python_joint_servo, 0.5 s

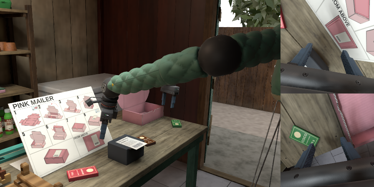R joints 71 20 -89 97 -110 80 4, 720 113 104, 5 10 -99, 96 -27 2, 64. L joints 76 76 -96 90 78 -60 58, 745 683 104, 21 6 -98, 62 -78 8, 73. Torso joints 772. Base. Camera 24 1490 538, 53 -81 -23, -83 -55 2
right.servo_j([1.246, 0.342, -1.562, 1.692, -1.920, 1.400, 0.069])
right.gripper.move(0.064)
left.servo_j([1.325, 1.322, -1.669, 1.578, 1.369, -1.048, 1.010])
left.gripper.move(0.073)
torso.move(0.772)
base.move(0.000, 0.000, 0.000)

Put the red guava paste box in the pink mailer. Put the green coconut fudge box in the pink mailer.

right.servo_j([1.273, 0.313, -1.611, 1.723, -1.879, 1.421, -0.238])
right.gripper.move(0.070)
left.servo_j([1.294, 1.354, -1.631, 1.373, 1.542, -1.163, 0.922])
left.gripper.move(0.081)
